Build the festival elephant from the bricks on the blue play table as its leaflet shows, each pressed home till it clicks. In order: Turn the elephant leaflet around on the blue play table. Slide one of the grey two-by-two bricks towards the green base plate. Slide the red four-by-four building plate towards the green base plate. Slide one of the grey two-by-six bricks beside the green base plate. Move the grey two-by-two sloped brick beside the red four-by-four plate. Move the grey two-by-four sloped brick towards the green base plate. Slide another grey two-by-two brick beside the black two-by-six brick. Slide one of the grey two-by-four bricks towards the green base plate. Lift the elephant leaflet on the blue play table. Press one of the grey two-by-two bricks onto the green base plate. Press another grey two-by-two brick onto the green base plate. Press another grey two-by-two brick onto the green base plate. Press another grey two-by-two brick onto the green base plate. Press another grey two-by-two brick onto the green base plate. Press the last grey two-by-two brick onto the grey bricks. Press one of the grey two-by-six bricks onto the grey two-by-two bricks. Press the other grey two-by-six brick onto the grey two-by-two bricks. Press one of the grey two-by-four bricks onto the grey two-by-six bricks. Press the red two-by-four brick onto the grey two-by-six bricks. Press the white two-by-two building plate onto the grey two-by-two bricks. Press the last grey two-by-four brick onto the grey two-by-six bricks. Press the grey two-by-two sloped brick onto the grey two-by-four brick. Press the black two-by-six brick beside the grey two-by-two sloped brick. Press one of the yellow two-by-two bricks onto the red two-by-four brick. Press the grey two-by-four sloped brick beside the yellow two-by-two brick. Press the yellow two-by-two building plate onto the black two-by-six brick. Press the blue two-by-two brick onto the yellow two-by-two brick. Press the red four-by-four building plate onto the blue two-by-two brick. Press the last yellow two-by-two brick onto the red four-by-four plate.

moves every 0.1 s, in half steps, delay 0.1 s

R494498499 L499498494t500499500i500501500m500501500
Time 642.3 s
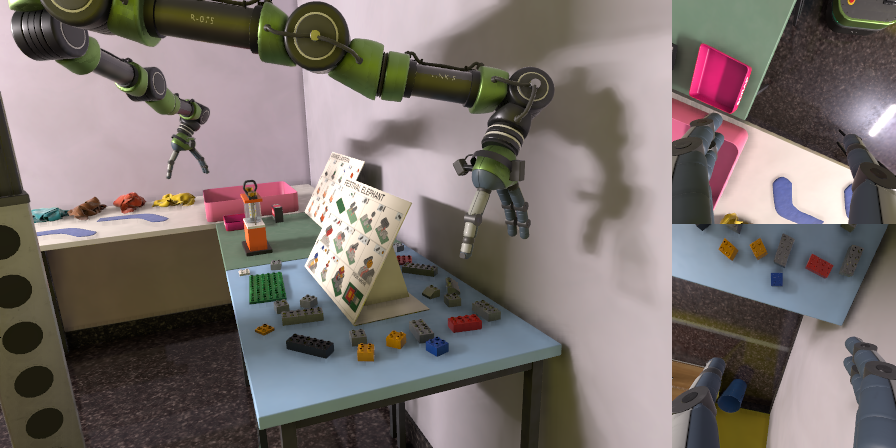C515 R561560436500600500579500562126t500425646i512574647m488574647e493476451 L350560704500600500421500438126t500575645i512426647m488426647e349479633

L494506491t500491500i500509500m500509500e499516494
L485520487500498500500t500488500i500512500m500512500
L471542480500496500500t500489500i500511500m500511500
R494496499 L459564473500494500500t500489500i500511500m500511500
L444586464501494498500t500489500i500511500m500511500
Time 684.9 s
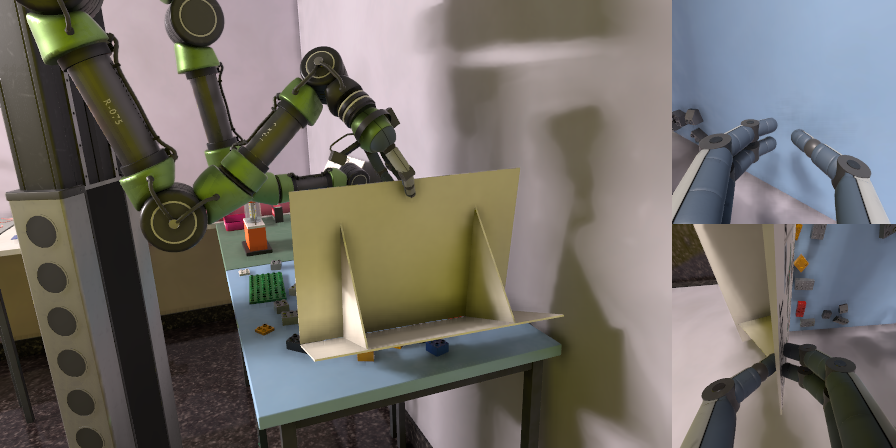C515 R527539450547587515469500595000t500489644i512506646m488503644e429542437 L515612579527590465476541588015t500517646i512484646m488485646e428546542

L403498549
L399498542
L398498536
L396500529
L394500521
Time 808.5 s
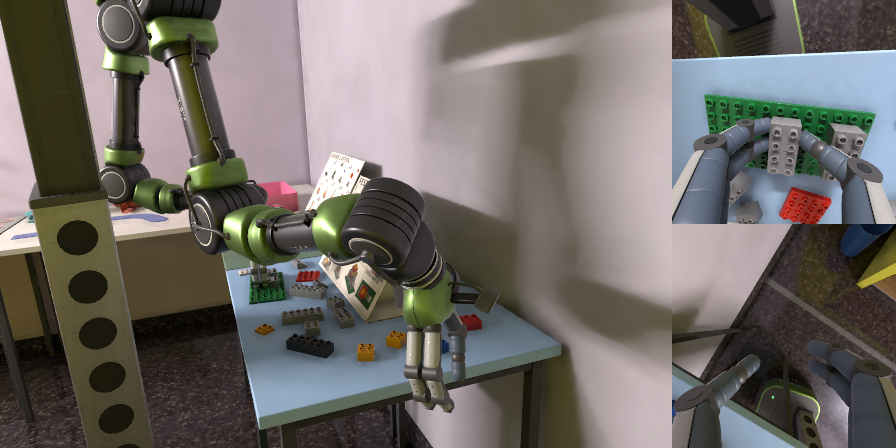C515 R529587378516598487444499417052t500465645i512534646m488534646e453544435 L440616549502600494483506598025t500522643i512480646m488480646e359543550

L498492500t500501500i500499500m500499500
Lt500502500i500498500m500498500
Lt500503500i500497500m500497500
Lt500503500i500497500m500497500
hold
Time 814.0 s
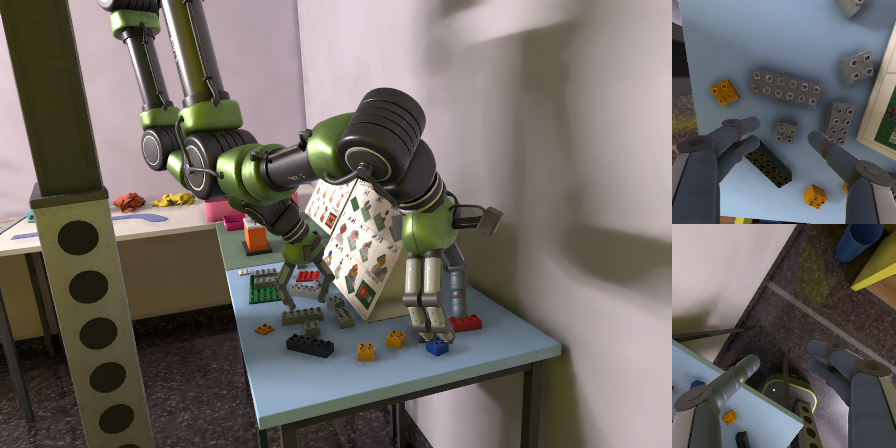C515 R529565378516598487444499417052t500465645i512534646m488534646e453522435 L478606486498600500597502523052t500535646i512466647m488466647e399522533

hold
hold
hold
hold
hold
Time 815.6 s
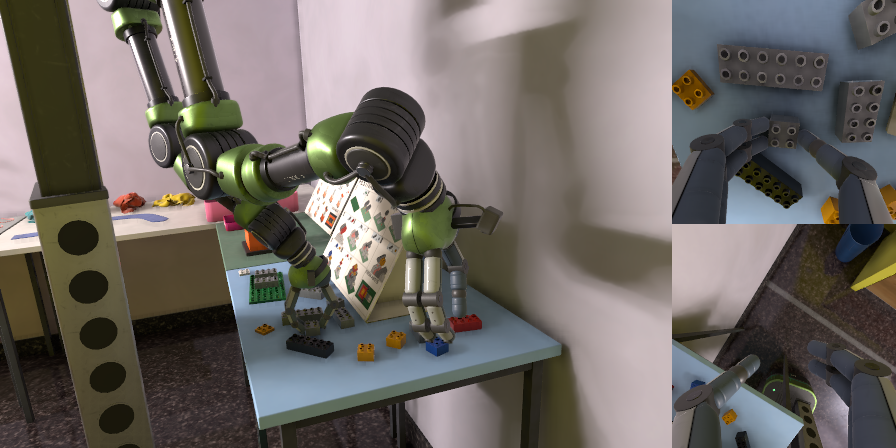C515 R529565379516598487444499417052t500465645i512534646m488534646e453522435 L479617483498600500599502516029t500522646i512477647m488477647e404520529

Lt500484493i500511496m500511496
Lt500475488i500517493m500517493
Lt500474488i500519493m500519493
Li500520493m500520493
Lt500477490
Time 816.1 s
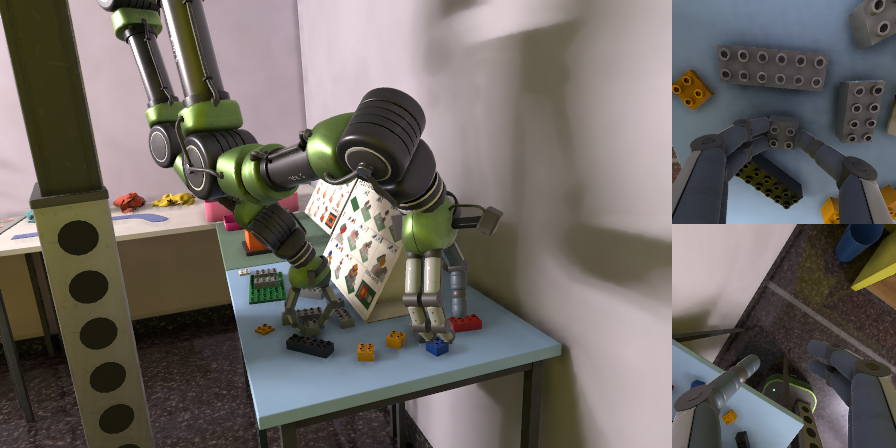C515 R529565379516598487444499417052t500465645i512534646m488534646e453522435 L479617483498600500599502516026t500520644i512477646m488477646e404520529

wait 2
L498490500
L496478501
L496460501
L495448503
L488448519
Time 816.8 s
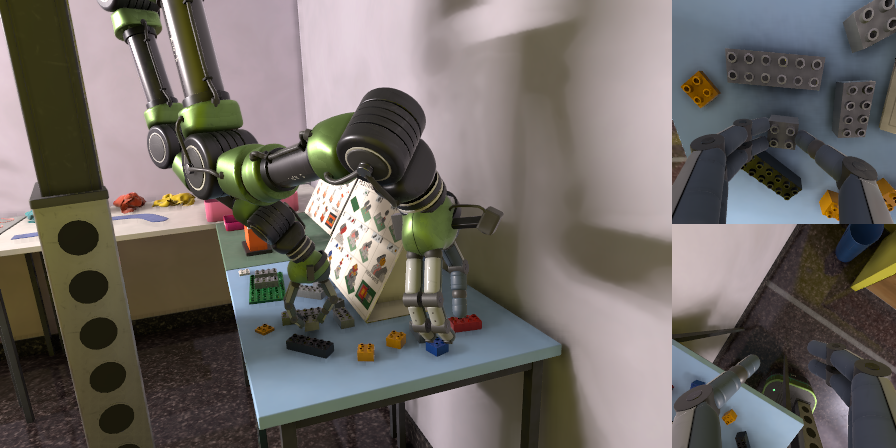C515 R529565379516598487444499417052t500465645i512534646m488534646e453522435 L479613483498600500599502516026t500520644i512477646m488477646e402521530

L475456541
L457464572
L442470594499500502500
L432478612499498502500
L427486620
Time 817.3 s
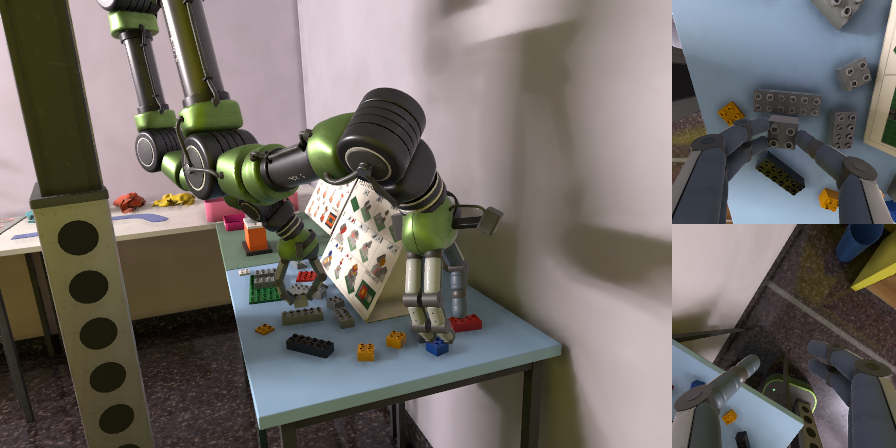C515 R529565379516598487444499417052t500465645i512534646m488534646e453522435 L470604498497600499599503516026t500520644i512477646m488477646e386524543

L426494622
L426500622500500502500
L428506622
L429512619500498502500
L435518608500498502500t500478491i500521492m500521492
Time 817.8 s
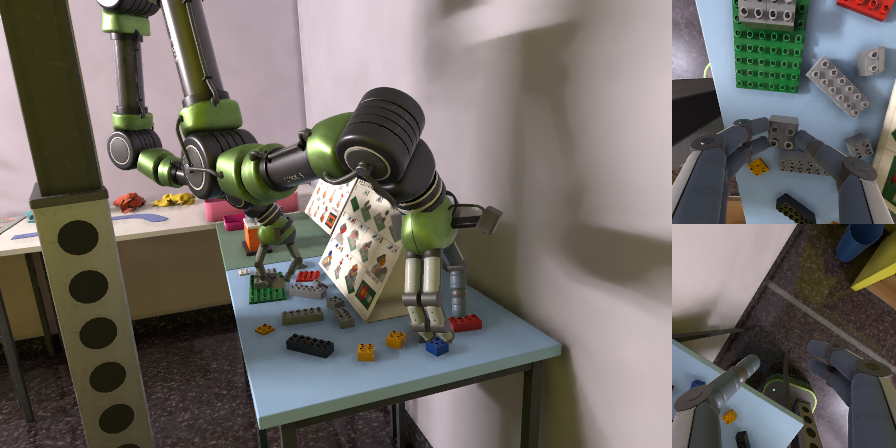C515 R529565379516598487444499417052t500465645i512534646m488534646e453522435 L456603521496600498599505516026t500520644i512477646m488477646e368523553

L443520591
L458522567
L470520548
L484514526
hold
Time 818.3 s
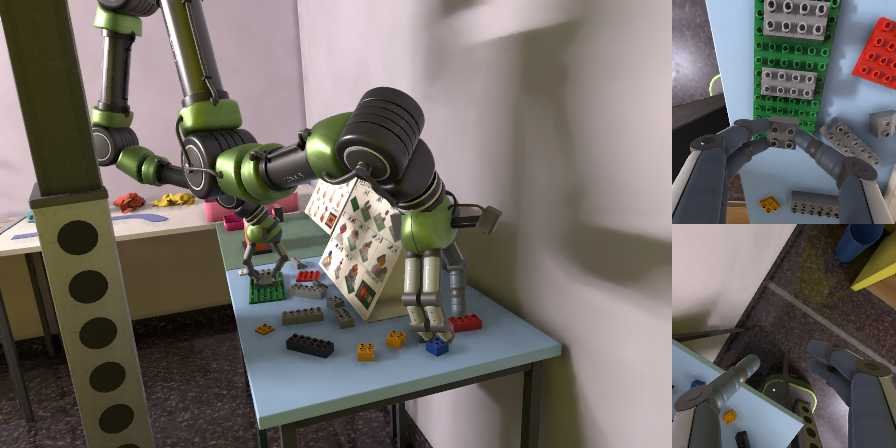C515 R529565379516598487444499417052t500465645i512534646m488534646e453522435 L446608538495600498598505517026t500520644i512477646m488477646e354519552

hold
hold
hold
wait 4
L500512500
L501524498
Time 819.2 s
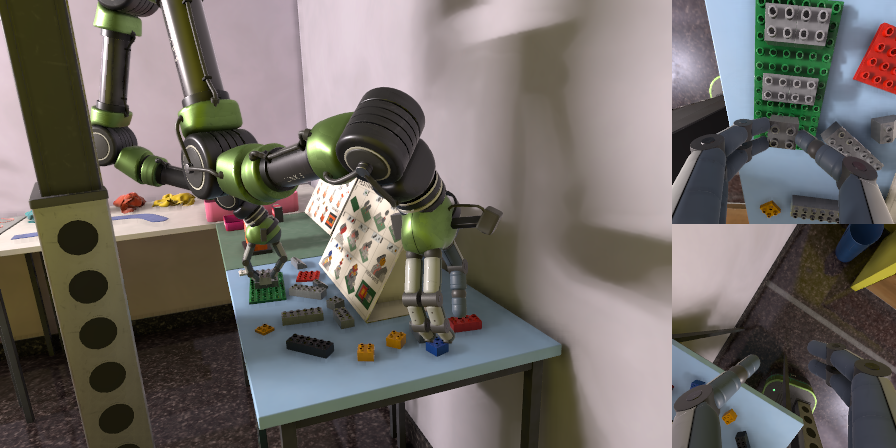C515 R529565379516598487444499417052t500465645i512534646m488534646e453522435 L446608539495600499598505517026t500520644i512477646m488477646e353519552

L501532498
L501528498
L498522500
L498516500
hold
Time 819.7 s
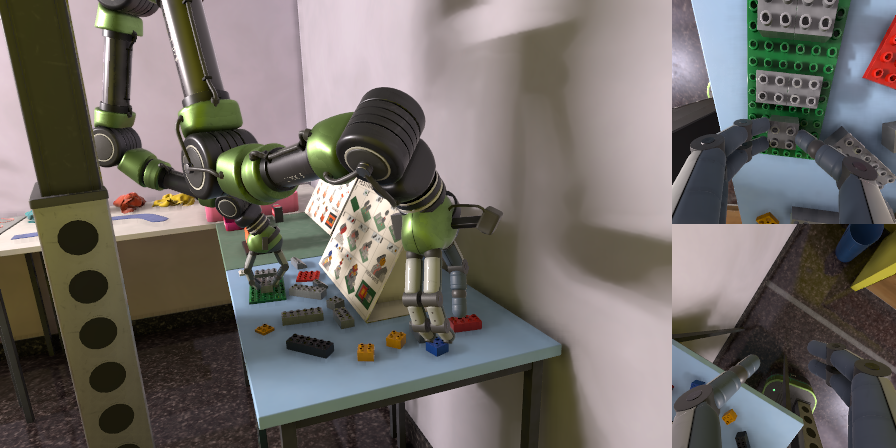C515 R529565379516598487444499417052t500465645i512534646m488534646e453522435 L446614538495600499598505517026t500520644i512477646m488477646e356520551

hold
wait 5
L499508502500500502500
L497514503
L497520503
L496522501499500502500
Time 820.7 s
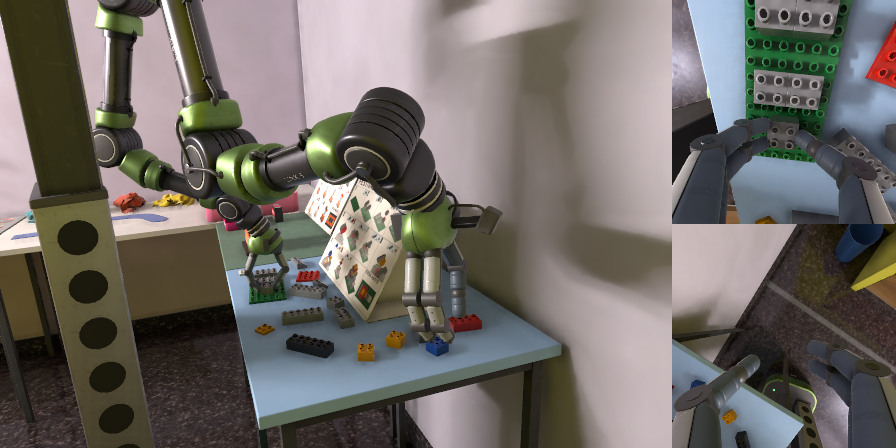C515 R529565379516598487444499417052t500465645i512534646m488534646e453522435 L446615538494600499598506517025t500520644i512478646m488477646e357520551

hold
Lt500476490i500519494m500520494
hold
hold
L494506501t500488496i500511497m500511497
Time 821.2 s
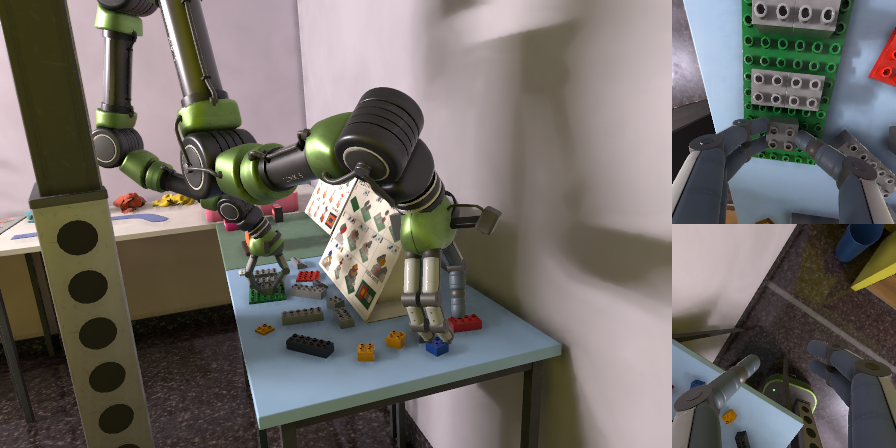C515 R529565378516598487444499417052t500465645i512534646m488534646e453522435 L447616538494600498598506517025t500519644i512476646m488476646e358520551

L494496501502500500500t500501500i500501500m500501500
L494494501t500502500i500499500m500499500
Lt500502500i500498500m500498500
Lt500503500i500497500m500497500
Lt500506501i500496500m500496500
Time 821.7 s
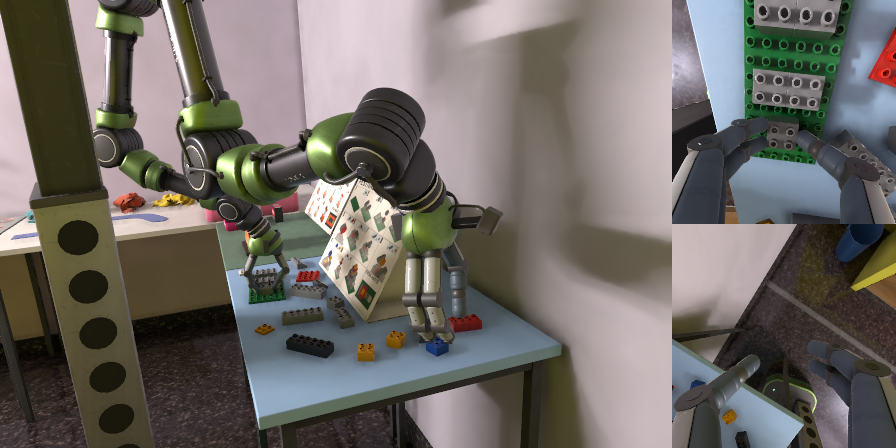C515 R529565379516598487444499417052t500465645i512534646m488534646e453522435 L446616538494600499598506517030t500522644i512475646m488475647e357520551

Lt500507501
Li500498500m500498500
hold
hold
hold
